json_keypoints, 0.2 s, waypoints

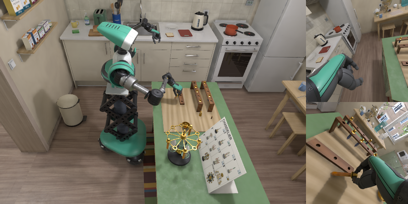R 505 -62 101, 3 -14 -99, 100 -1 4, 1, tips 15 35 124, 16 58 125, 6 45 63, -10 42 56, -22 41 51. L 327 405 380, 13 -22 -97, -87 -50 0, 16, tips 15 -25 124, 15 -69 126, 6 -43 74, -10 -40 66, -22 -39 59. Base. Camera 193 -1431 1278, 5 73 -68, 100 -3 4
{"right": {"points": [500.5, -45.7, 219.5, 494.1, -62.3, 100.3, 515.2, -62.6, 101.1], "thumb": [15.1, 35.5, 124.1], "index": [16.5, 57.9, 125.5], "middle": [6.5, 45.3, 62.9], "ring": [-9.9, 42.4, 55.9], "little": [-21.6, 41.5, 50.6]}, "left": {"points": [311.5, 431.6, 495.5, 311.6, 395.7, 379.6, 342.7, 413.6, 379.6], "thumb": [15.5, -25.1, 124.2], "index": [15.4, -69.0, 125.7], "middle": [5.8, -43.1, 74.4], "ring": [-10.0, -40.1, 66.1], "little": [-21.6, -39.4, 59.3]}, "base": [0.0, 0.0, 0.000]}

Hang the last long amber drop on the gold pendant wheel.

{"right": {"points": [500.0, -20.6, 225.2, 494.8, -52.1, 109.1, 515.0, -52.2, 110.0], "thumb": [17.8, 51.9, 118.2], "index": [18.9, 41.6, 119.2], "ring": [-10.0, 42.5, 55.8], "little": [-21.1, 41.2, 50.8]}, "left": {"points": [311.3, 431.6, 495.6, 311.3, 395.5, 379.8, 342.6, 413.6, 379.8], "thumb": [15.2, -24.5, 124.2], "index": [14.7, -68.9, 125.2], "middle": [5.7, -43.2, 74.6], "ring": [-10.1, -40.0, 66.1], "little": [-21.5, -39.5, 59.4]}}
